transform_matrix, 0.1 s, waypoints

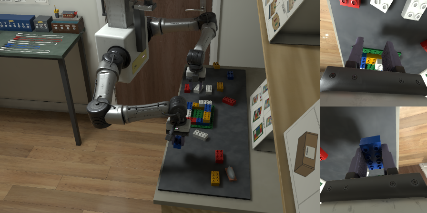R 474 -518 91, 0 0 -100, -99 -11 0, 30. L 431 -69 84, 1 0 -100, 99 17 1, 38. Base. Camera 829 -1657 1119, -29 76 -58, 94 33 -3
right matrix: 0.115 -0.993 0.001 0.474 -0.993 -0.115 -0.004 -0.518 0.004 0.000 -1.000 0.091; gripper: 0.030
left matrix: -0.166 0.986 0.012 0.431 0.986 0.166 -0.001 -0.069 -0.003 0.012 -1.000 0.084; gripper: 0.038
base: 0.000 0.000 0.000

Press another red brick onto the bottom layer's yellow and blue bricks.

right matrix: -0.551 -0.834 -0.001 0.482 -0.834 0.551 0.000 -0.413 0.000 0.001 -1.000 0.092; gripper: 0.021
left matrix: -0.152 0.988 0.004 0.372 0.988 0.152 -0.001 -0.007 -0.001 0.004 -1.000 0.068
